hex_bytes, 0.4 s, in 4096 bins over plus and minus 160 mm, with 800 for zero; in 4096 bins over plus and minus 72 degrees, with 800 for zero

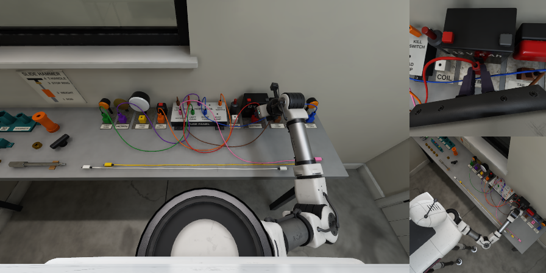R 253 579 539, -17 82 55, 95 -1 31, 13. Base. Head 0 55. Camera 1450, 0 82 57, 100 0 0

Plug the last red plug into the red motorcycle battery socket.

7D77F4829800800800FFF800800800800800
